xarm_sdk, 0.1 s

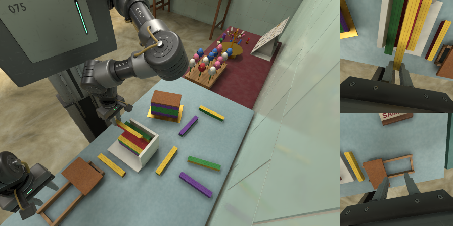R 380 -290 156, 0 0 -100, 22 -98 0, 42. L 256 34 120, 0 0 -100, 22 -97 0, 18. Base. Camera 708 -108 741, -41 45 -79, 69 72 5
right.set_servo_cartesian([380.0, -289.7, 156.5, -179.9, -0.2, 12.6])
right.set_gripper_position(323)
left.set_servo_cartesian([255.7, 34.3, 120.2, -179.8, 0.1, 12.9])
left.set_gripper_position(136)
base.move(0.0, 0.0, 0.0)

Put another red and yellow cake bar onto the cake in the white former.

right.set_servo_cartesian([379.7, -290.3, 156.4, -180.0, -0.1, 12.6])
left.set_servo_cartesian([255.8, 35.1, 114.1, -179.8, 0.0, 12.9])
left.set_gripper_position(115)
